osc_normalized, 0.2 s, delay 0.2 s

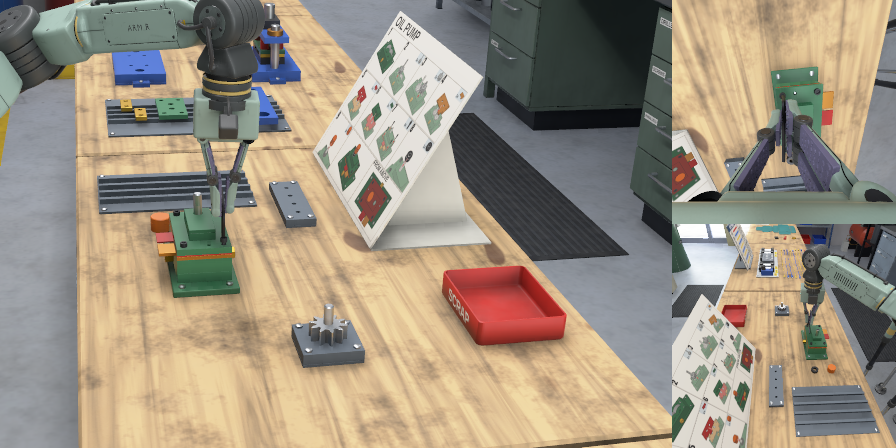R 683 -7 118, -4 -1 -100, -98 19 3, 4. Base. Camera 388 -1304 668, 31 86 -40, 95 -32 4

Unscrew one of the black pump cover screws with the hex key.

[0.016, -0.021, 0.042, -0.022, -0.012, -0.600, 1.00, 0.000, 0.000, 0.000]
